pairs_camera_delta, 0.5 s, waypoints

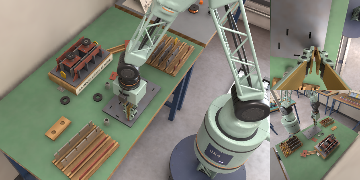R -23 115 1336, 0 62 79, 84 43 -34, 4. Base. Camera 2001, 3 -60 -80

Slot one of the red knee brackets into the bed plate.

position x=+2 y=+5 z=+3 rotation rx=+1.1 ry=-1.3 rz=+1.1 grip=-4 | base forward=+0 left=+0 turn_left=+0.0
